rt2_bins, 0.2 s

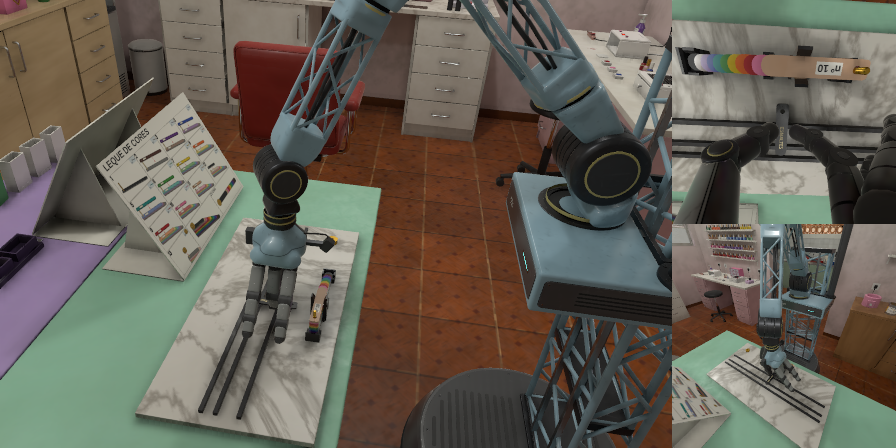R 621 148 51, 1 1 -100, 0 100 1, 12, tips 0 -19 176, 30 124 157, 0 17 178, -30 122 159. Camera 421 944 778, 10 -82 -56, -99 -15 5

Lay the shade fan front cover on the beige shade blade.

0 128 128 125 128 128 128 238 128 130 128 128 128 128 128 127 128 128 128 128
